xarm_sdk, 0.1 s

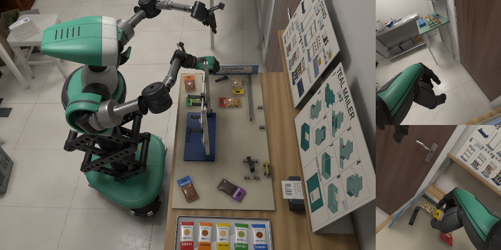R 558 184 929, 35 15 -92, 92 13 37, 16, tips 15 25 125, 16 69 126, 6 43 74, -10 40 66, -21 39 59. L 564 381 1030, 30 0 -95, 0 -100 0, 15, tips 15 -25 124, 15 -68 125, 6 -43 75, -10 -41 66, -21 -39 60. Base. Camera 574 -945 2079, -9 57 -82, 100 5 -7
right.set_servo_cartesian([557.8, 184.0, 929.5, 158.0, -5.0, 100.3])
right.set_gripper_position(140)
right.move_thumb(14.9, 25.0, 124.8)
right.move_index(15.5, 68.6, 125.8)
right.move_middle(6.2, 43.0, 73.9)
right.move_ring(-9.7, 40.3, 65.9)
right.move_little(-21.5, 38.9, 59.4)
left.set_servo_cartesian([564.0, 381.1, 1029.9, 179.9, -17.7, 0.1])
left.set_gripper_position(135)
left.move_thumb(15.1, -25.3, 124.3)
left.move_index(15.1, -67.6, 125.5)
left.move_middle(6.0, -43.5, 74.5)
left.move_ring(-10.0, -40.5, 66.1)
left.move_little(-21.0, -39.1, 59.9)
base.move(0.0, 0.0, 0.0)

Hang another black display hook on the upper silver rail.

right.set_servo_cartesian([585.6, 215.0, 912.1, 157.0, -2.1, 103.4])
right.set_gripper_position(137)
right.move_thumb(14.8, 25.2, 124.8)
right.move_index(15.4, 68.5, 125.8)
right.move_middle(6.1, 43.1, 73.7)
right.move_ring(-9.8, 40.3, 65.9)
right.move_little(-21.1, 39.2, 59.5)
left.set_servo_cartesian([564.3, 380.6, 1029.8, 179.9, -17.7, 0.0])
left.set_gripper_position(136)
left.move_thumb(15.0, -24.5, 124.3)
left.move_index(14.9, -68.0, 125.5)
left.move_middle(6.0, -43.3, 74.2)
left.move_little(-21.6, -39.1, 60.1)
